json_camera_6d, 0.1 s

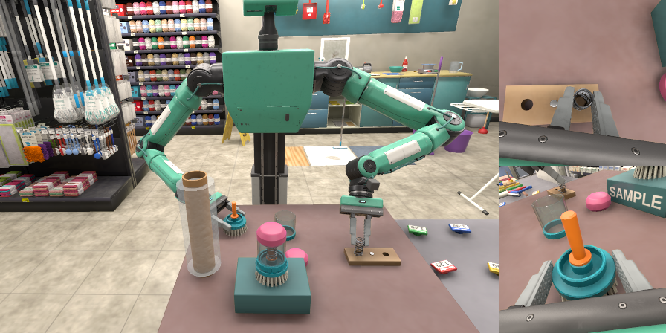R -49 178 971, 83 44 -35, -52 35 -78, 75. L 306 207 816, -12 96 -26, -97 -7 21, 22. Camera 573, -3 -92 -38
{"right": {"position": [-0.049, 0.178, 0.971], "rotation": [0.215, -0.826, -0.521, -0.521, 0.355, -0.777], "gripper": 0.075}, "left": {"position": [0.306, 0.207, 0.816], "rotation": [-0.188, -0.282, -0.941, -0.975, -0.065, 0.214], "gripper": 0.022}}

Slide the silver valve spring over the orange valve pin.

{"right": {"position": [-0.049, 0.179, 0.972], "rotation": [0.216, -0.827, -0.519, -0.521, 0.352, -0.778], "gripper": 0.070}, "left": {"position": [0.306, 0.204, 0.815], "rotation": [-0.188, -0.284, -0.940, -0.975, -0.065, 0.214], "gripper": 0.020}}
